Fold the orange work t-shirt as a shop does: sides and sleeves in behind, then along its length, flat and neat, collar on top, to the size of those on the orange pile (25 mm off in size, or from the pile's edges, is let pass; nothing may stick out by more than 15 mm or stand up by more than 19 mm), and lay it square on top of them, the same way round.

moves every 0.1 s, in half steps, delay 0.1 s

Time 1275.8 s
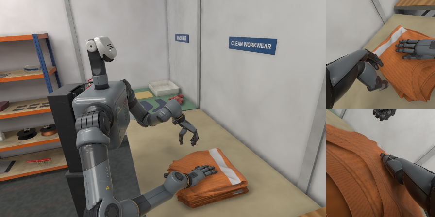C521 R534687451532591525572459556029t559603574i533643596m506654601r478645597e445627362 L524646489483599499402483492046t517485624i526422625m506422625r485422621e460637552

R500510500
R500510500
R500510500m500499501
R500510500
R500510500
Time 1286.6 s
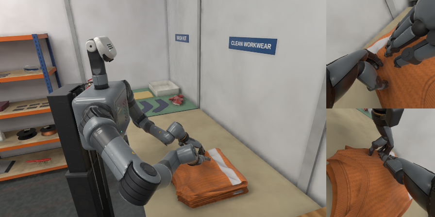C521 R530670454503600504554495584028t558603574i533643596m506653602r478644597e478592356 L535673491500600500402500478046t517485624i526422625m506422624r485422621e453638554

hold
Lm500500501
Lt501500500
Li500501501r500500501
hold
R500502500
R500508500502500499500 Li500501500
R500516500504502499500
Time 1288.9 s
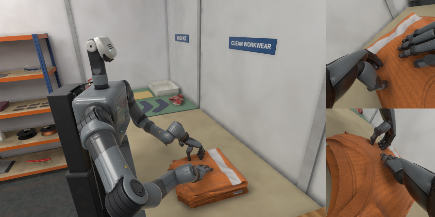C521 R531683447510598515555482581029t558603574i533643596m506653602r478644597e468602354 L535673491500600500402500478046t517484623i526422625m506422625r485422621e453638553

R504500479
R506502476
R506502478
R506500478r500499501 Lm500499500
R506500478 Lt500500501
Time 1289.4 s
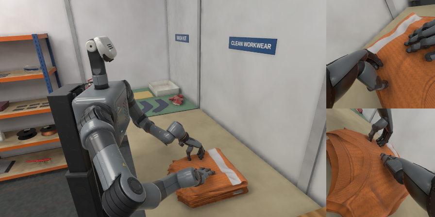C521 R533683441510598515555482581029t558603574i533643596m506654601r478645597e468598351 L535673491500600500402500478046t517484623i526422625m506422625r485422621e453638553

R504502479
R504502479m500499501
R506502476m500498501
R506502478 Li500500501
R504502488m500498502r500500499 Lt500501500
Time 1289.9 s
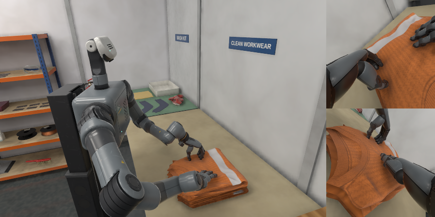C521 R534683435510598515555482581029t558603574i533643596m506654600r478644597e467594350 L535673490500600500402500478046t517484624i526422625m506422625r485422621e453638553

Ri500499501 Lt500501499
Rm500498503
hold
Rr500500501
R501502497 Li500500499m500501500
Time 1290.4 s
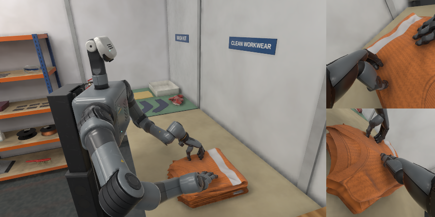C521 R534683434510598515555482581029t558603574i533643596m506653601r478644596e467594350 L535673490500600500402500478046t517484623i526422625m506422625r485422621e453638553

R502504488498502501500
R503506481498504501500i500499502
R503504480499506503500
R503502480499506503500i500498502m500498502
R503502480500506500500i500499500 Lm500499500
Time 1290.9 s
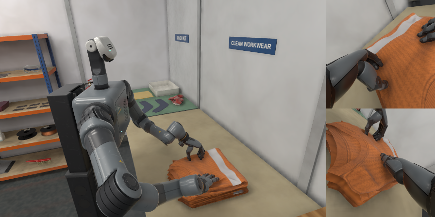C521 R535683430510598514558483580029t558603574i533644596m506652602r478644597e466593349 L535673490500600500402500478046t517485623i526422624m506422625r485422621e453638553

R503504480500506500500
R503502480498506501500i500500499
R503502481498504501500i500500499m500501500
R501502482500504500500i500501497m500501499
R501502482500506500500i500502496m500501499
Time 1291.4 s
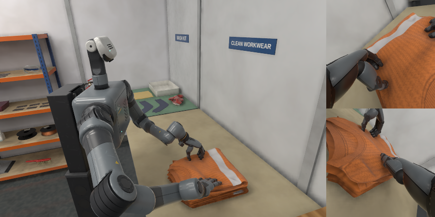C521 R535684425511598513561483577027t558603574i533641599m506653602r478644597e463593347 L535673490500600500402500478046t517485623i526422624m506422624r485422621e453638553

R503502480498506501500i500502495
R503502480498504501500i500503495m500499500
R503500481500504500500i500502497m500500499
R504500483500506500500i500500501m500500499
R504494483500508500500i500499502m500505493 Lm500500501
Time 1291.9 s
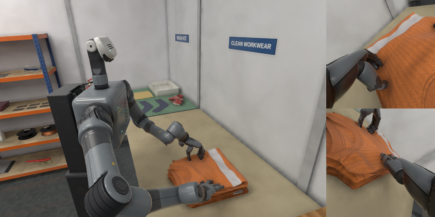C521 R536684419512599513565483574027t558603574i533644595m506649606r478644597e459593346 L535673491500600500402500478046t517485623i526422624m506422624r485422621e453638553

R505488485499508503500m500506492 Lt500500501
R510480492498510501500m500505491
R513474499500514500500m500500499
R512470504500516500500m500500499
R512468508500516500500m500500501 Li500500501
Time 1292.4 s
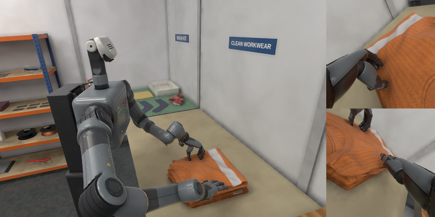C521 R538679417512599511572484567028t558603574i533643596m506653601r478644597e457592345 L535673491500600500402500478046t517484624i526422624m506422625r485422621e453638553

R513468512500516500500
R515468516500516500500 Lt500501499
R515468516499516498500 Li500501500m500500499
R513470516499516498500
R511472517500514500500
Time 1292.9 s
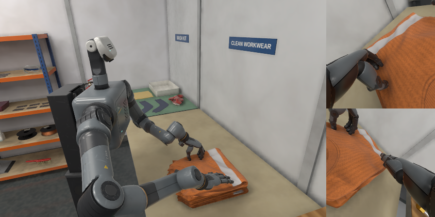C521 R542670420514599509582484555029t558603574i533643596m506653601r478644597e455595345 L535673491500600500402500478046t517485623i526422625m506422624r485422621e453638553

R511474517500514500500
R510478513500512500500 Li500500499
R506482510500510500500
R505490507
Lm500499501
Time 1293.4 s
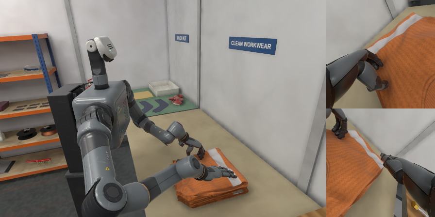C521 R544664424515599507588484545028t558603574i533643596m506653602r478644597e457598346 L535673491500600500402500478046t517485623i526422624m506422624r485422621e453638553

hold
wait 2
L498496501499506498500t500495500i500504500m500505500r500505500
L498490501499510496500
L496486501499512496500i500504500m500505500r500506500
L497484503499512496500t500496500i500504500m500505500r501506500
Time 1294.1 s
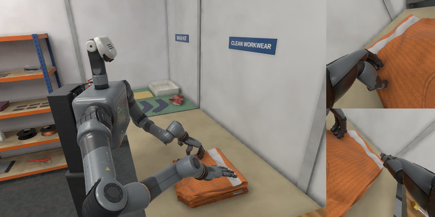C521 R545664424515599507588484545028t558603574i533643596m506653602r478644597e457598346 L535672490501600499402501482040t517482623i526425624m506425625r485426621e452638555

L495482504498514494500i500504500m500505500r501506500
L493482505498516494500t500497500i500504500m500505500r501506500
L491482506498516494500t500497500i500504500m500505500r501506500
L489482509498516494500t500496500i500504500m500505500r501506500
R502498510501500497500 L487484510495518493500t500496500i500504500m500505500r501506500
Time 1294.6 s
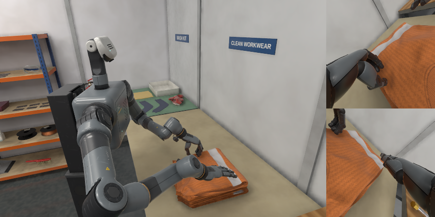C521 R545664424515599507588484545028t558603574i533643596m506653602r478644597e457598346 L534667492507600497400506497027t517477623i525432624m506434625r486436621e448634563

R502498521 L484484509495518493500t500496500i500504500m500505500r500506499
R504500526 L481484512497518493500t500496500i500504500m500505500
R506500530501500497500 L480486515497520493500t500496500i500504500m500505500r500502500
R505498535e517518515 L478490515495522493500t500496500i500504500
R505500535501500497500e517518517 L478492515495522493500t500496500i500504500
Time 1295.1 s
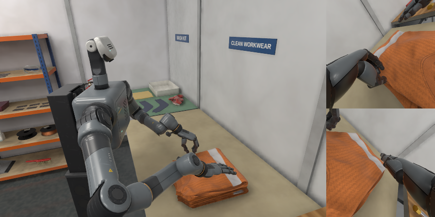C521 R546664430516598508587482545028t558603574i533643596m506653602r478644597e459602349 L529663494512599493402513513016t517471623i525437624m506441625r487443621e443629571

R507500538503500497500e516524519 L476494514497520493500t500496500i500504500
R506502541 L476494514497520493500t500496500i500503500
R506502543501500497500 L476496514497522493500t500499500i500499500m500501500
R507502545502500495500 L474500517494522491500t500495499i500502499m500502499
R507504545502500495500 L474502517494522491500t500498500i500501500m500500499
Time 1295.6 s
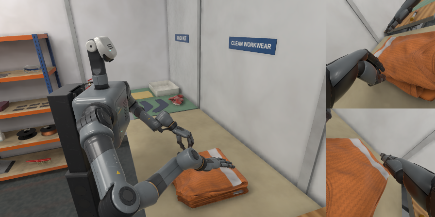C521 R548665440519598509587479545028t558603574i533643596m506653602r478644597e464608354 L523661498516598487408520532007t517466623i525442624m506443625r487443621e434619581

R507504545502500495500 L474502515497522493500t500498500m500501500
R508504546 L473504513497522493500t500495498i500502499m500501499
R508508546503502497500 L475506512497522493500t499500500i500501500m500499500
R509508548502502495500 L475508512495522493500t500498500m500499500
R508508546502500495500 L477508512495522493500t501495499i500502500m500501500
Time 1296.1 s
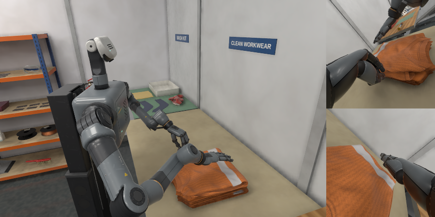C521 R550666454523597512586474543028t558603574i533643596m506653602r478644597e468619365 L515662502520596479420529552002t517462623i524444624m506444624r487443621e425604589

R508508546e516520535 L477510512497520493500t501491497i500505498m500503499
R508510546503500497500e516518535 L478512511497520493500t500503501i500499501m500499501
R507510545502500495500 L480514508497520493500m500498501
R506512543502500495500 L481516506497518493500i500498501
R507510540 L482516503495518493500
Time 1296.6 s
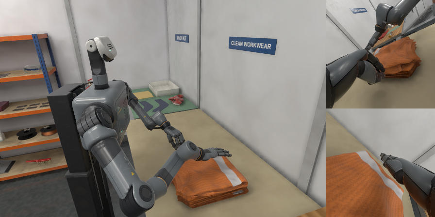C521 R552669466526596513585471543028t558603574i533643596m506653602r478644597e471623373 L510664504522593472432535564001t517461623i524443625m506444624r487443621e424598591

R507510538501500497500 L484518502496518495500
R506510536503500497500 L489516500498516494500
R505512535503500497500 L491518499498516494500
R506510532 L492516497498514494500
R506510530501500497500 L494516496499512496500
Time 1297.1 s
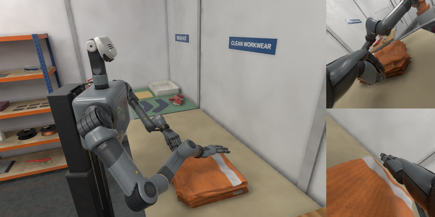C521 R554672476529595515584468543028t558603574i533643596m506653602r478644597e473628382 L506669504523591466446541573003t517463623i524443625m506443624r487443621e425595592

R504508526 L496514495499512496500
R502508521501500497500 L496512495499512496500
R501504513
hold
hold
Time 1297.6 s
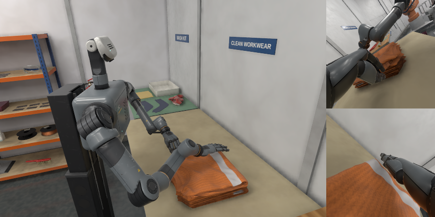C521 R556674483530594515584466543028t558603574i533643596m506653602r478644597e474631389 L505672503522590463455544578003t517463623i524443625m506443624r487443621e429596592

hold
hold
R502504499
R502508499
R500512500
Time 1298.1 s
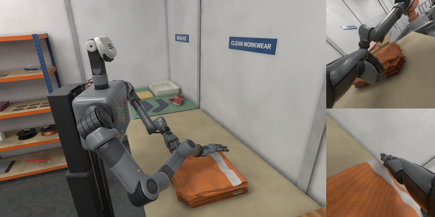C521 R556675483531594515584466543028t558603574i533643596m506653602r478644597e474631389 L505672503522590463455544578003t517463623i524443625m506443624r487443621e429596592

R499512498e500502500
R500512500
R500510500
R498510501
R500512500
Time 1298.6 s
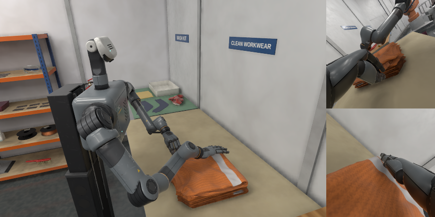C521 R556678483531594515584466543028t558603574i533643596m506653602r478644597e473632389 L505672503522590463455544578003t517463623i524443625m506443624r487443621e429596592

R500512500
R500510500
R500510500
R500512500
R500512500
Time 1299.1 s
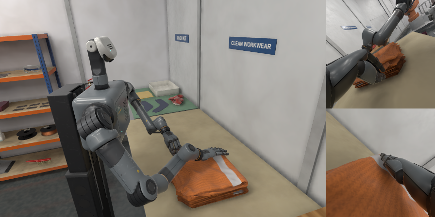C521 R556681483530594515584466543028t558603574i533643596m506653602r478644597e472633390 L505672503522590463455544578003t517463623i524443625m506443624r487443621e429596592

R500510500
R500510500
R500512500
R500512500
R500510500
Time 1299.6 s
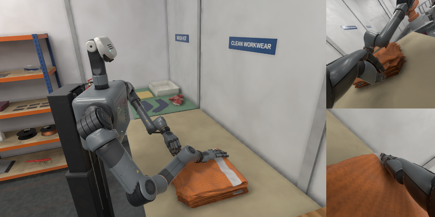C521 R556684483531594515584466543028t558603574i533643596m506653602r478644597e471634392 L505672503522590463455544578003t517463623i524443625m506443624r487443621e429596592

R500510500
R500510500
R500510500
R499508498
R499506498
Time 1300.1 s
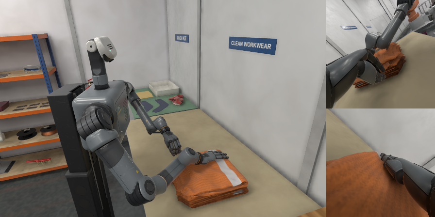C521 R555687483531594515584466543029t558603574i533643596m506653602r478644597e470635393 L505672503522590463455544578003t517463623i524443625m506443624r487443621e429596592

R502506499
R502508499e501498502
R500508500e501498502
R500506500e499500503
R500508500i500499501e499502503
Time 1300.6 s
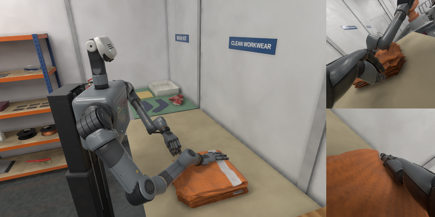C521 R556688483531594515584466543029t558603574i533643596m506653602r478644597e470634393 L505672503522590463455544578003t517463623i524443625m506443624r487443621e429596592

R500508500e499502503
R500508500e499502503
R500508500i500498502e499502503
Re501500502
hold
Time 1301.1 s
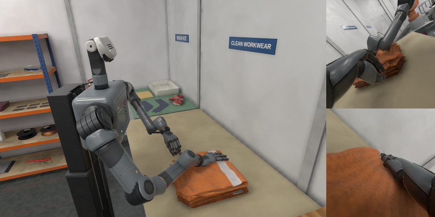C521 R556690483531594516584465542029t558603574i533643595m506654601r478644597e470635394 L505672503522590463455544578003t517463623i524443625m506443624r487443621e429596592

Rt500501500m500499501r500500499
Ri500498502
Ri500498503
hold
Rm500498501 Lt500504500i500497500m500497500r500497500
Rr500500501 L500504500t500509500i501491500m500491500r499491500
